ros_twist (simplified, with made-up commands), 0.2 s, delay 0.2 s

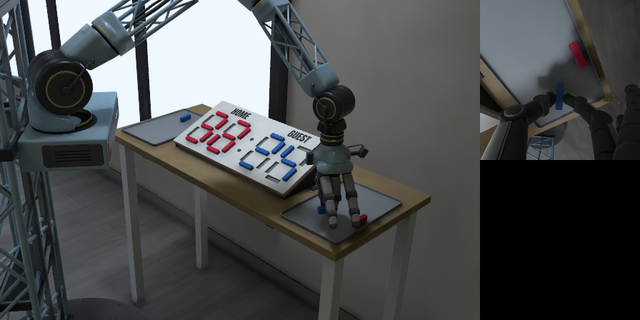R 731 -95 59, 1 -3 -100, 10 -100 3, 10, tips 0 -19 176, 30 117 163, 0 15 178, -30 119 162. Base. Camera 330 -1405 822, 11 90 -43, 99 -12 1

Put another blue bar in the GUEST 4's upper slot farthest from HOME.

twist: {linear: {x: -0.026, y: 0.197, z: 0.071}, angular: {x: 0.13, y: -0.26, z: 0.54}}
gripper: {position: 0.000}
thumb: {thumb_x: 0.000, thumb_y: 0.000, thumb_z: 0.000}
index: {index_x: 0.000, index_y: -0.006, index_z: 0.004}
middle: {middle_x: 0.000, middle_y: 0.000, middle_z: 0.000}
ring: {ring_x: 0.000, ring_y: -0.002, ring_z: -0.002}
cmd_vel: {linear: {x: 0.000, y: 0.000}, angular: {z: 0.00}}
